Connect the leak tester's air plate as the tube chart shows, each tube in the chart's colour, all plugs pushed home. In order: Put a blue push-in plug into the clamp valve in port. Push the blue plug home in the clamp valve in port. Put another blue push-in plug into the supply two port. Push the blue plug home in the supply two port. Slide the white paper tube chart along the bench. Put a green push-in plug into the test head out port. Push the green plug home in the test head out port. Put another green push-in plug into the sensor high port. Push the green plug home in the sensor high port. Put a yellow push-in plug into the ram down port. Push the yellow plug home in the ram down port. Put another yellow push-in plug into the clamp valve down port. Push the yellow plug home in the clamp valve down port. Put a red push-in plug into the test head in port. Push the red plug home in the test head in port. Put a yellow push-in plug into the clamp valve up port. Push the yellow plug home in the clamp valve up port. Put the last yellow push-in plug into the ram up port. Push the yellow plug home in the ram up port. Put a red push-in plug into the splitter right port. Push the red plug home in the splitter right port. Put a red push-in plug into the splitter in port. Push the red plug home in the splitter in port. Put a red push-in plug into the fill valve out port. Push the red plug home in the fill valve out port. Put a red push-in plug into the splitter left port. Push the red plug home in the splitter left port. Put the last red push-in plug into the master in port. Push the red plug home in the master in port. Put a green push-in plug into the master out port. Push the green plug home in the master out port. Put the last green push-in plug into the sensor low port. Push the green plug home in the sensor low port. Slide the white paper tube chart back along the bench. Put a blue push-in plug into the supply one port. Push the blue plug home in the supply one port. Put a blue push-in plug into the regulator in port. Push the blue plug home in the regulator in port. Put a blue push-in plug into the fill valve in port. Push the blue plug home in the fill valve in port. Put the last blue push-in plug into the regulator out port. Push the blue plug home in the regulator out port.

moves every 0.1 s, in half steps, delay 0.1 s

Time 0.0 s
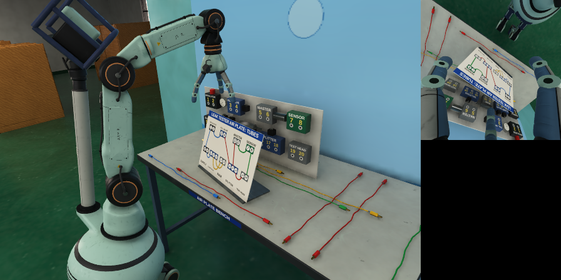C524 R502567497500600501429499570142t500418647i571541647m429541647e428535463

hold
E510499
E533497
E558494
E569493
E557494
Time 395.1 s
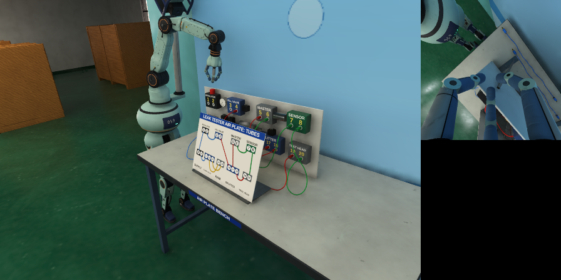C524 R496591678483597519587524457023t500480646i517510647m483510647e432508708

R546576563516494509500
R536582553517498510500
R529590548519500511500
R522596541519504511500
R518600537519506511500
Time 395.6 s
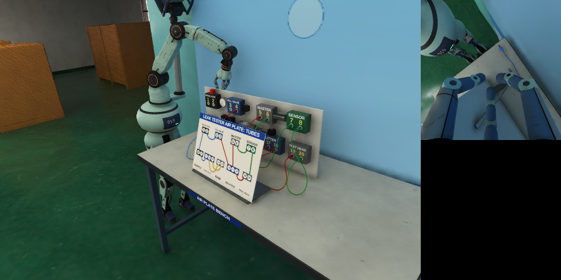C524 R506612694473591533585539465023t500480646i517510647m483510647e449518705

R513604534519506511500
R509604529518506513500
R506604526516506512500
R502606524513506512500
R499606522512506511500
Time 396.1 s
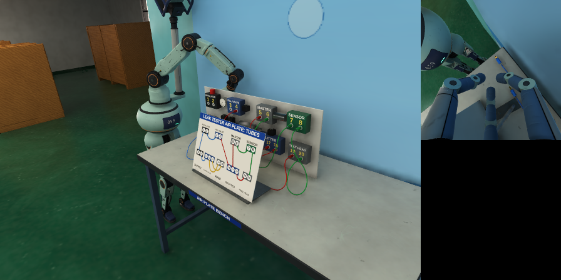C524 R509640703464580548578554468023t500480646i517510647m483510647e465535699

R496604522512506511500
R494590518509506509500
R491578516507504507500
R493556513504502505500
R495538511502502504500
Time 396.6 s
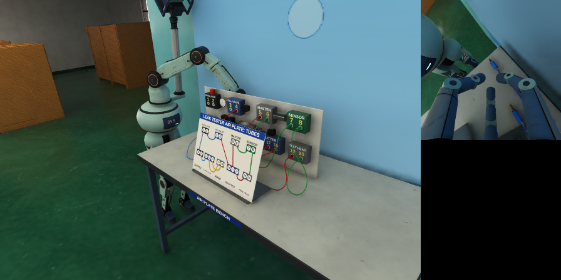C524 R507663708459572556571564469023t500480646i517510647m483510647e476555695

R496516505
hold
hold
R500500500
R498502503
R491518516
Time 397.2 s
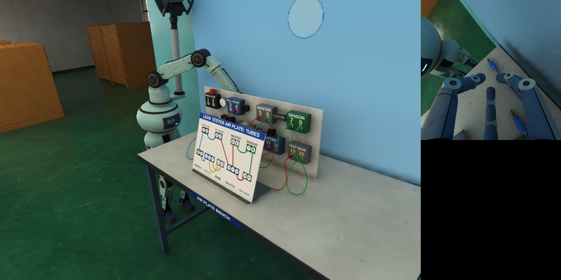C524 R506668709459571557569565469023t500480646i517510647m483510647e478559695

R482534529500504500500
R475544539
R473542537500504500500
R478536531
R485524521500502500500
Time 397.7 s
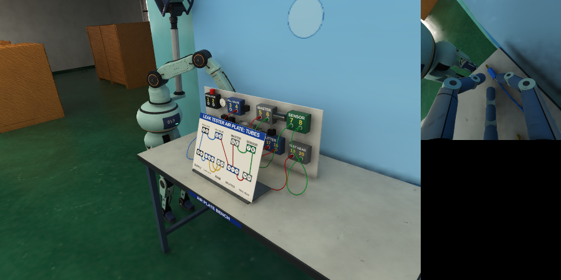C524 R501677717460571558569565468023t500480646i517510647m483510647e479561697

R495514511
Rm497504501
R499504502m495506502
Rm495508503
Rt500508500i492495500m502502502
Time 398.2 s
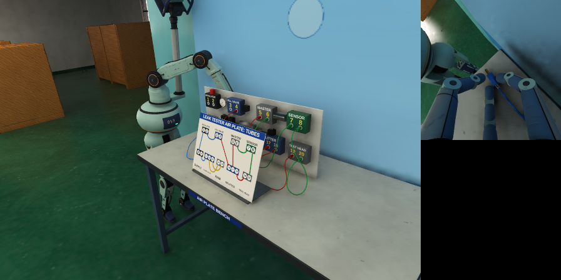C524 R500680720460571558568565467020t500480646i517510647m486505644e480561697

Ri479487486
Ri479487486m518492490
Ri479489485m522491485
Rt500502500i478493484
Rt500503500i476496484m520495487
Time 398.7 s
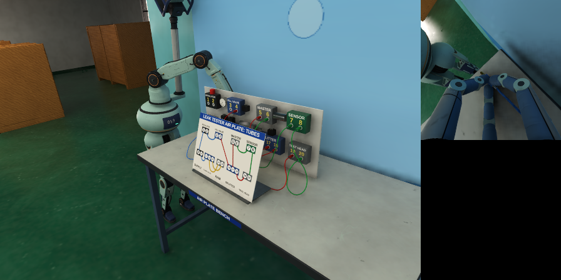C524 R499680720460571558568565467007t500487647i509500643m489501643e480562697

Rt500505499
Rt500507498
Rt500507497i477495483
Rt500507497i478494483
hold
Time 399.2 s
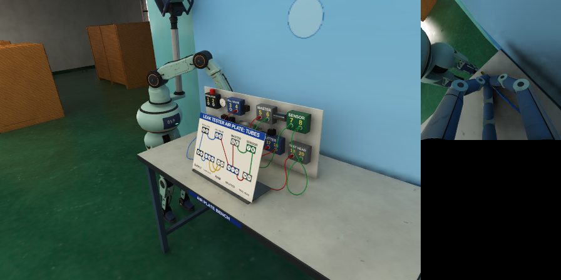C524 R499680720460571558568565467005t500489647i508502643m488501644e480562697

hold
R500490500
R500480500
R500466500
R500462500
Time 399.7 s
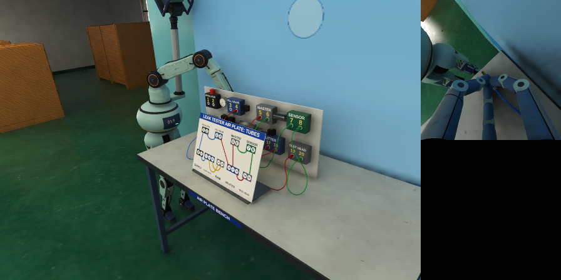C524 R499678720460571558568565467005t500489647i508502643m487500644e479560698

R500472500
hold
hold
hold
hold
hold
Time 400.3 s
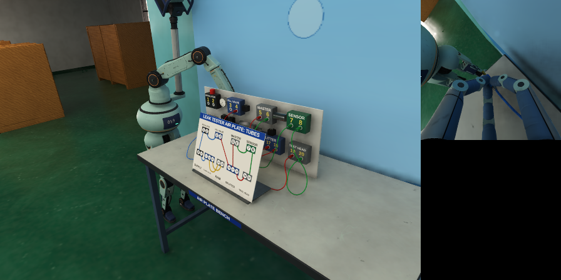C524 R499672720460571558568565467005t500489647i508502643m487500644e478556698

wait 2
R499480502500500497500
R499456502
R495430504499500494500
R491414506497500493500
R489402509497500490500
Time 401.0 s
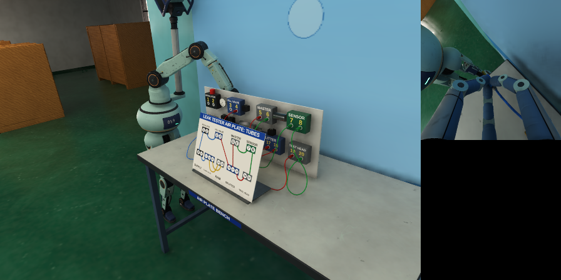C524 R499664720462572558570563467005t500489647i508502643m487500644e474548699

R486394512497500490500
R483392513499500492500
R483390513497498490500
R482392512498498489500
R481392509498498486500
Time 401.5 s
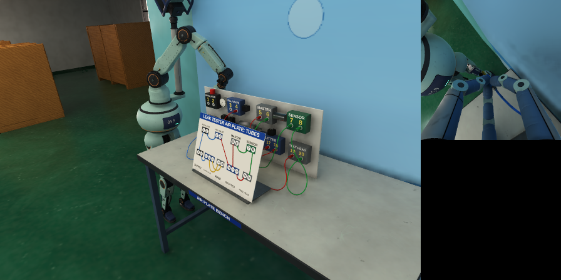C524 R495633723470578555576554465005t500489647i508502643m487500644e457524706

R483392507496500485500
R483392507496500485500
R485390504496500482500
R484390501494500481500
R484390498492502480500
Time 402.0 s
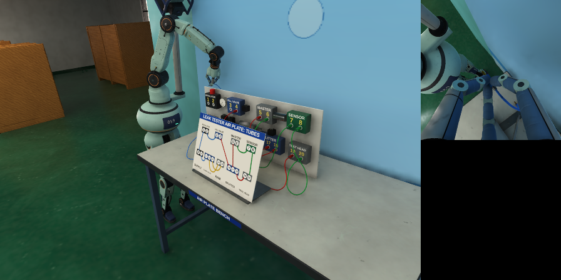C524 R491603725484584552584539463005t500489647i508502643m487500644e433507715

R484390496492502477500
R481392492490502476500
R481394489489504477500
R479394485488506476500
R475396480486506475500
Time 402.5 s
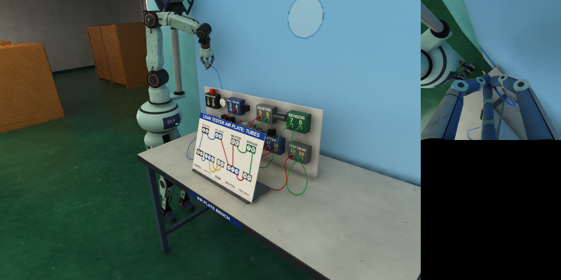C524 R487574722504590544589516457005t500489647i508502643m487500644e407499724

R470398473483510476500
R465402467482512477500
R458412460481516479500
R452420451478520482500
R445432443478526486500
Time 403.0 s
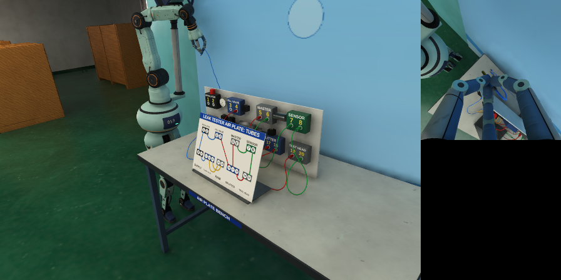C524 R478548713529592527584489447005t500489647i508503643m487500644e384499734

R441444438480530490500
R442458434479532495500
R443470432481534499500
R441478431483536503500
R441488431484536506500
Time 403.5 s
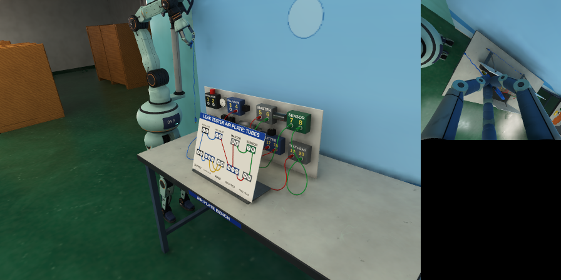C524 R462535694539592500565472429005t500489647i508503643m487500644e375502748

R441496428484536508500
R442502426487536511500
R444510428492536511500
R443518425495536514500
R443526422498538513500
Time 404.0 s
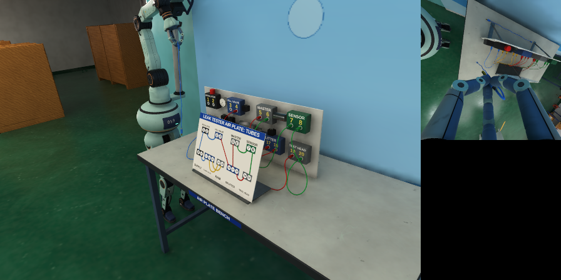C524 R446535674528593479541468414005t500489647i508502643m487500644e380503756

R445532419501538513500
R448540418503538512500
R448548418507538510500
R451560418511536508500
R456568421515534503500
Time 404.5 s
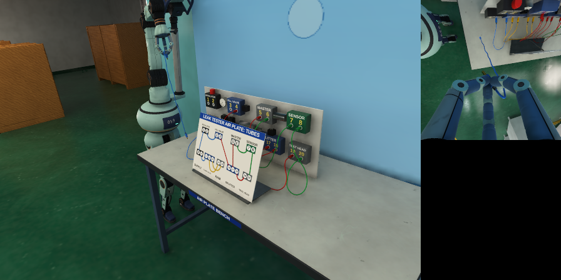C524 R431545653511596476512474404005t500489647i508502643m487500644e392500750

R464574427517534497500
R470582432517534493500
R479584440518530488500
R486586448519528484500
R496584458518526481500
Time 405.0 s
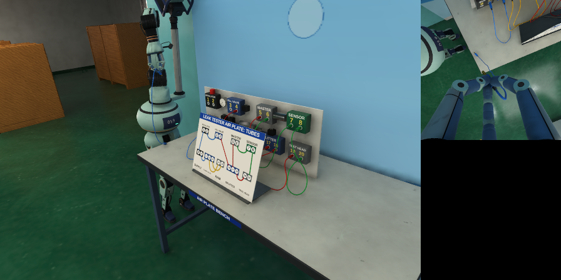C524 R423566635512599490482492402005t500489647i508502643m487500644e401498730

R502586467520526480500
R509582474518524478500
R516580482518522476500
R523582489519522474500
R526580491518522476500
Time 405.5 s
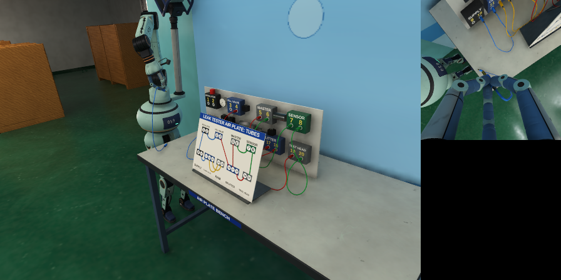C524 R426588628531595503461516409005t500490647i508502643m487500644e403500710

R532580496518520476500
R539584504519520474500
R543584509520522475500
R549588513522520476500
R554588517521516481500
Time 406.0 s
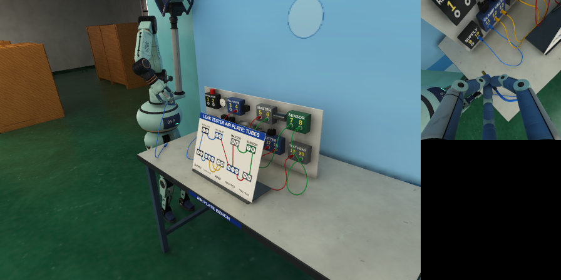C524 R437611629553584512451542424005t500490647i508502643m487500644e403506693

R558588522519514484500
R562586527518510488500
R562584530517506493500
R563582533517500497500
R563580536516496499500
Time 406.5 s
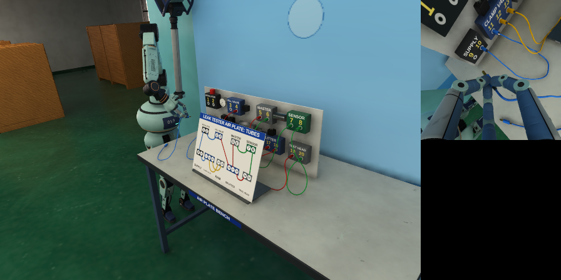C524 R453634636563574522449561439004t500490646i507503643m487500644e408516676

R563574536512492501500
R559570538512490501500
R547556534509490501500
R536542528506492502500
R522526518504494501500
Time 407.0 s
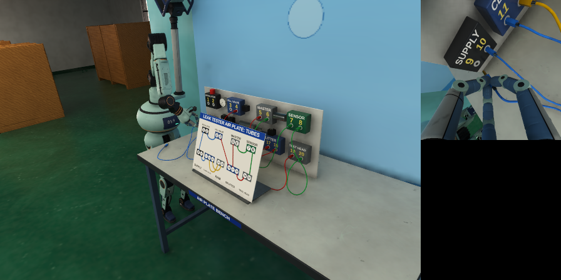C524 R468653646560572535453566442004t500490646i507503643m487500644e420529664

R510514510503496500500
R505504504
hold
R500500500
hold
hold
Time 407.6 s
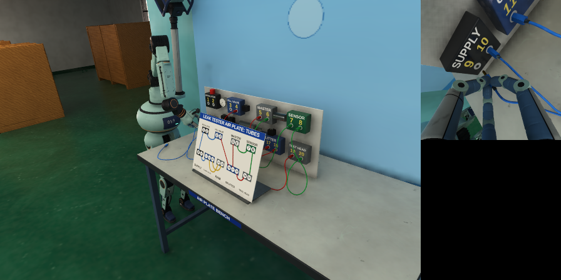C524 R470655648559572537455567442004t500490646i507503643m487500644e423532662

hold
hold
R510500503505486496500
R520500507510476493500
R520502510507482493500
R518500513
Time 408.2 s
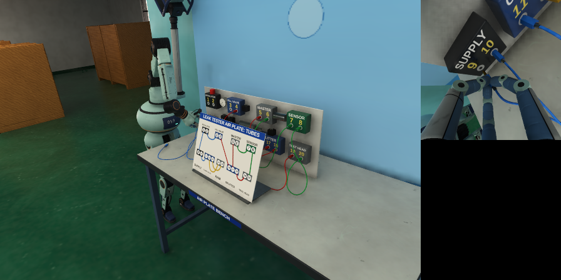C524 R473655649557568546463571440004t500490646i507503643m487500644e424535660

R514500515
R512500514
R512500511
R511498508
hold
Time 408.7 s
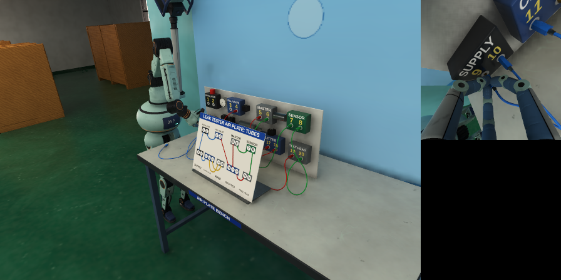C524 R476655652557567547465572440004t500491646i507504642m487500644e427536661

hold
R503500502
hold
Rt500497500i484493488m516495490
Rt500499500i494498496m506499497
Ri501501500m499501500
R500498503500504500500t500498500i503502500m497502500
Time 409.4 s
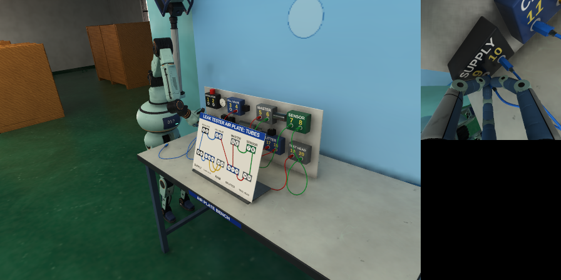C524 R477655653557567547465572440005t500490646i507504642m486500644e427536661

R496498499499506502500t500496500i504502500m496502500
R491500496498510503500
R488502496498512503500t500494500i503501502m500502501
R491504496499512502500i503501503m502504502
R492506497499510502500i504502503m502505502
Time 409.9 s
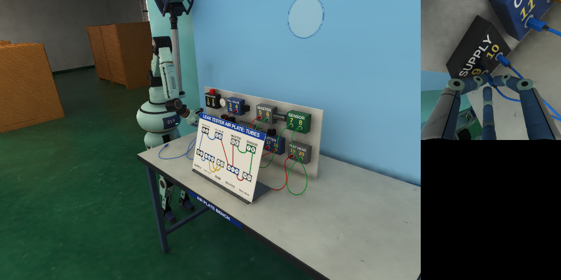C524 R475655652558569543460570441014t500485646i511506642m482502644e426534662

Rt500498501m501504502
Ri503502502m500503501
R500500500
hold
Ri490494499m509496500
Ri479488486m522488486
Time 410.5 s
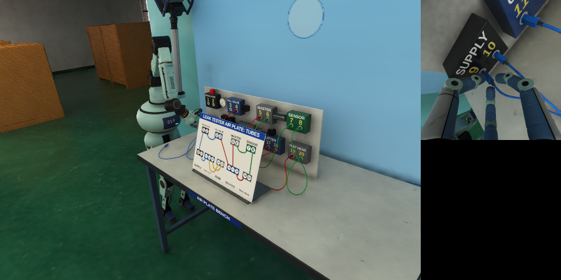C524 R474656652560570540457570443020t500481647i515509647m484508647e425533662

Ri479488486m522488486
Ri479489484m521489484
Ri479491484m522492484
Ri478493484m523494484
hold
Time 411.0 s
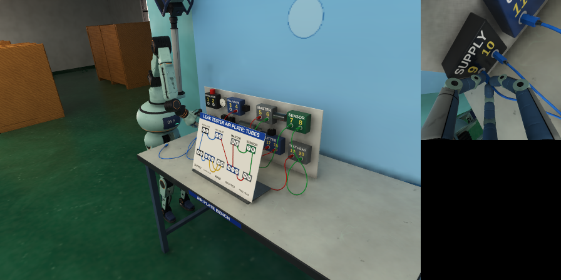C524 R474656651560570540456570443008t500481647i507501642m491502643e425534662

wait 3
R505500504
R510502507
R515502513
R522504518
R522502521500500500500
R520502520
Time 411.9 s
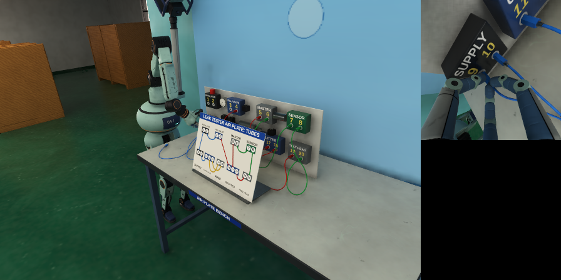C524 R475657652560570539456569443008t500481647i507503642m491503643e426534663

R517500517
R513498517
R504500508
R497504498
R495502496
